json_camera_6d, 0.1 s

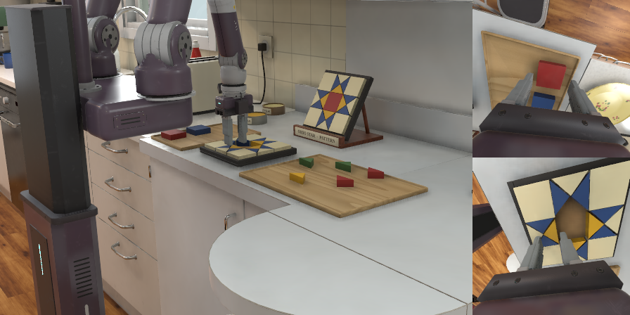R -2 -50 1814, 3 96 26, 84 -17 52, 36. L -199 -114 2051, 4 96 27, -60 -19 77, 70. Base. Camera 499, -4 -96 -27
{"right": {"position": [-0.002, -0.050, 1.814], "rotation": [-0.548, -0.204, 0.811, 0.836, -0.170, 0.522], "gripper": 0.036}, "left": {"position": [-0.199, -0.114, 2.051], "rotation": [-0.796, 0.198, -0.572, -0.604, -0.190, 0.774], "gripper": 0.070}, "base": [0.000, 0.000, 0.000]}

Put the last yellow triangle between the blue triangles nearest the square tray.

{"right": {"position": [0.015, -0.059, 1.781], "rotation": [-0.548, -0.203, 0.811, 0.836, -0.169, 0.523], "gripper": 0.041}, "left": {"position": [-0.199, -0.114, 2.050], "rotation": [-0.796, 0.198, -0.572, -0.604, -0.191, 0.774], "gripper": 0.070}, "base": [0.000, 0.000, 0.000]}
